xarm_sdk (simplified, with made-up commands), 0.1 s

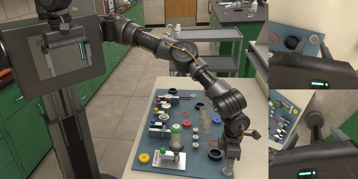R 315 -32 496, 0 0 -100, 0 -100 0, 110. L 644 380 56, 0 0 -100, 65 -76 0, 50. Camera 971 -233 738, -74 48 -46, 58 81 -9
right.set_servo_cartesian([314.7, -31.9, 496.3, 180.0, 0.0, 0.0])
right.set_gripper_position(850)
left.set_servo_cartesian([644.4, 380.2, 56.1, -179.9, 0.1, 40.7])
left.set_gripper_position(383)

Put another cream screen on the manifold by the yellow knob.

right.set_servo_cartesian([314.9, -33.1, 496.2, 180.0, 0.0, 0.0])
left.set_servo_cartesian([644.5, 379.0, 54.1, -179.9, 0.0, 40.7])
